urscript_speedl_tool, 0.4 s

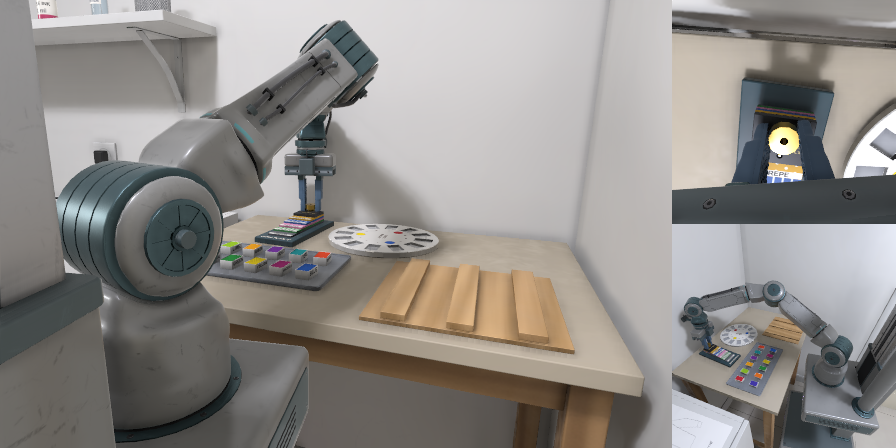R -56 204 1030, 1 100 0, 98 -1 -17, 23. Base. Camera 255, 0 23 97, 100 -1 0

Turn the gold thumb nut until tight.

speedl(in_tool([0.000, 0.001, -0.002, 0.00, -0.01, 1.97]), a=5)
rq_move(226)
set_base([0.000, 0.000, 0.000])
